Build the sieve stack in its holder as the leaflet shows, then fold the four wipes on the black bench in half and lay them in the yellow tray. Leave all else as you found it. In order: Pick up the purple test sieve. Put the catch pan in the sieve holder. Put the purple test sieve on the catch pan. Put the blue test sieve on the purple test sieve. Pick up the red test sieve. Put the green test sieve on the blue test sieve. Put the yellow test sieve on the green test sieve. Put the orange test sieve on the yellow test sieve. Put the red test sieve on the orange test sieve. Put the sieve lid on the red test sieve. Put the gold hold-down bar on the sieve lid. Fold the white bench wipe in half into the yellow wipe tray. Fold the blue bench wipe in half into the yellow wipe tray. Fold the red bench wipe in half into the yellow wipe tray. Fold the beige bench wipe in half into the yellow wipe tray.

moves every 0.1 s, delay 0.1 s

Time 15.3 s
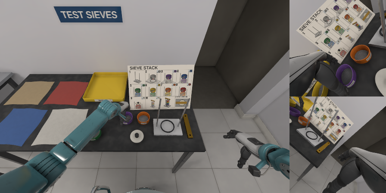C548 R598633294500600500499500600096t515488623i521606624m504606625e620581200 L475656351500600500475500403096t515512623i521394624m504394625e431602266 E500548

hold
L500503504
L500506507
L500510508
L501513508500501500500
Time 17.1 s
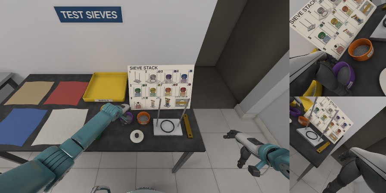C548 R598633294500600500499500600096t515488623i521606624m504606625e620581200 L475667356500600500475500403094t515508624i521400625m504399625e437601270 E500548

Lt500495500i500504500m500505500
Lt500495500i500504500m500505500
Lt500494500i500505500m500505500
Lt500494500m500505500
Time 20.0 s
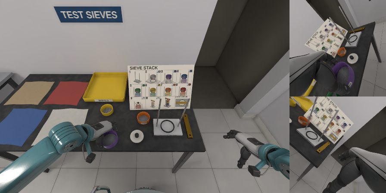C548 R598633294500600500499500600096t515488623i521606624m504606625e620581200 L463635306500600500448500415073t515496624i521409626m504409625e398596236 E500548

L495500482499504500500
L497500490
L499500497
L500500500
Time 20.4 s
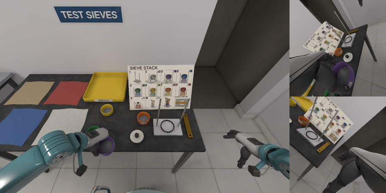C548 R598633294500600500499500600096t515488623i521606624m504606625e620581200 L461635299500600500443500418073t515497624i521409626m504409625e393592231 E500548

Lt499481499
hold
B499495504
B497486510
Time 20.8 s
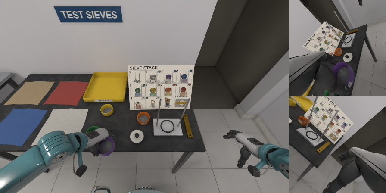C548 R598633294500600500499500600096t515488623i521606624m504606625e620581200 L461635299500600500443500418073t514497624i521409626m504409625e393592231 E500548

B494475517
B492466524
Lt502481500m501507500 B491457530
B490450535
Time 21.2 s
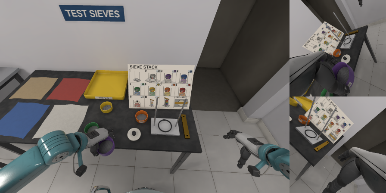C548 R598633294500600500499500600096t515488623i521606624m504606625e617581200 L461635299500600500443500418073t514497624i521409626m504409625e391592233 E500548

B489444539
B489440542
B488437544
B488435545
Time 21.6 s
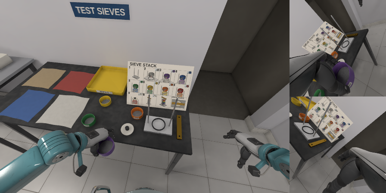C548 R598633294500600500499500600096t515488623i521606624m504606625e616581199 L461635299500600500443500418073t515497624i521409626m504409625e390592234 E500548

B488435545
B488438544
B489441542
B490446538
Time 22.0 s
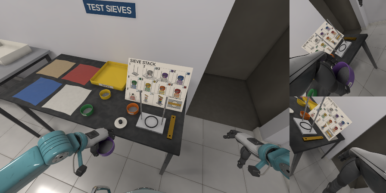C548 R598633294500600500499500600096t515488623i521606624m504606625e616581199 L461635299500600500443500418073t515497624i521409626m504409625e390592234 E500548

B490453533
B492461528
B494469522
B495478516
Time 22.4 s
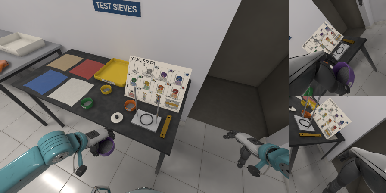C548 R598633294500600500499500600096t515488623i521606624m504606625e617581200 L461635299500600500443500417073t515497624i521409626m504409625e391592233 E500548

B497488509
B499495504
B500495505
B501488512
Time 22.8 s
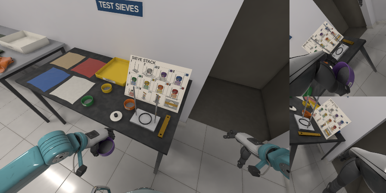C548 R598633294500600500499500600096t515488623i521606624m504606625e620581200 L461635299500600500443500417073t515497624i521409626m504409625e393592231 E500548

B501480521
B501472528
B502465534
B503459540
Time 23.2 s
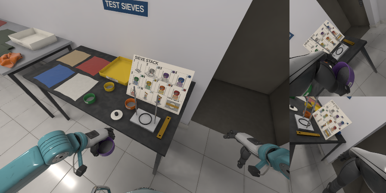C548 R598633294500600500499500600096t515488623i521606624m504606625e618581199 L461635299500600500443500418073t515497624i521409626m504409625e392592233 E500548

B503454546
B503450552
B504445557
B505441561
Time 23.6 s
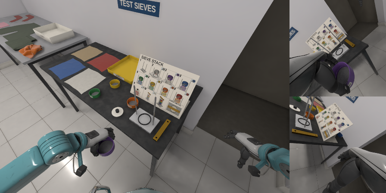C548 R598633294500600500499500600096t515488623i521606624m504606625e616581198 L461635299500600500443500418073t515497624i521409626m504409625e390592234 E500548

B506437564
B506434567
B507432569
B507431571
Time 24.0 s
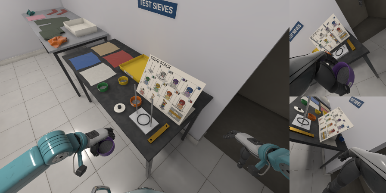C548 R598633294500600500499500600096t515488623i521606624m504606625e615581197 L461635299500600500443500418073t515497624i521409626m504409625e390592234 E500548

B507430572
B506430572
B506430571
Lt502480499 B506432569
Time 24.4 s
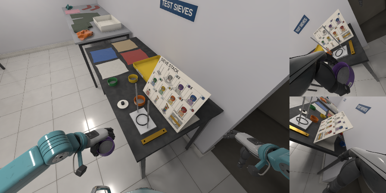C548 R598633294500600500499500600096t515488623i521606624m504606625e615581197 L461635299500600500443500418073t515497624i521409626m504409625e389592234 E500548

B506434567
B506437564
B506441561
B505445556
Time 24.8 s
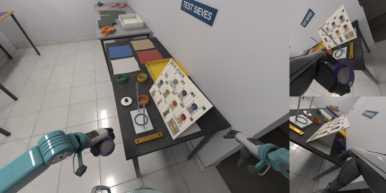C548 R598633294500600500499500600096t515488623i521606624m504606625e616581198 L461635299500600500443500418073t516496624i521409626m504409626e390592234 E500548

B504449552
B503455546
B502461540
B502466534
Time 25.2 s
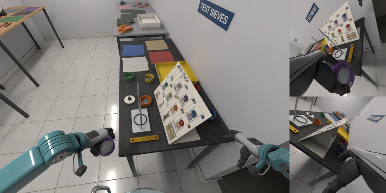C548 R598633294500600500499500600096t515488623i521606624m504606625e617581199 L461635299500600500443500418073t516496624i521409626m504409626e391592233 E500548

B502473528
B501480521
B500487514
B500493507
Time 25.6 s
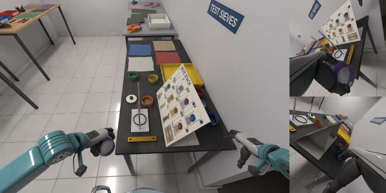C548 R598633294500600500499500600096t515488623i521606624m504606625e618581199 L461635299500600500443500417073t516496624i521409626m504409626e392592231 E500548

hold
hold
hold
hold
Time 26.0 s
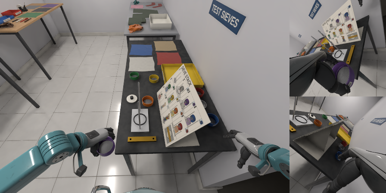C548 R598633294500600500499500600096t515488623i521606624m504606625e620581200 L461635299500600500443500418073t516496624i521409626m504409626e393592231 E500548

hold
hold
Lt500481499
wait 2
B502500500
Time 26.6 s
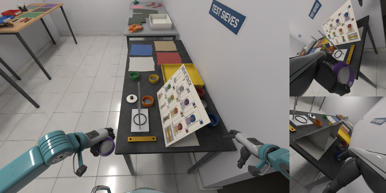C548 R598633294500600500499500600096t515488623i521606624m504606625e620581200 L461635299500600500443500418073t516497624i521409626m504409626e393592231 E500548

B513500503
B528499506
B540498508
B543498509
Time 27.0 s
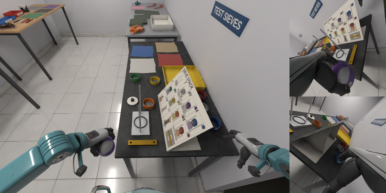C548 R598633294500600501499499600096t515488623i521606624m504606625e620581198 L461635299500600500443500418073t516497624i521409626m504409626e393592230 E500548

B535499508
B519499504
hold
hold
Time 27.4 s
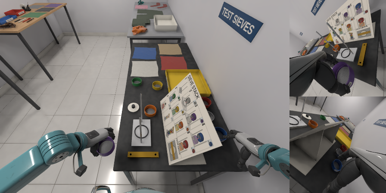C548 R598633294500600500499500600096t515488623i521606624m504606625e620581199 L461635298500600499443499418073t516497624i521409626m504409626e393592230 E500548

hold
hold
hold
hold
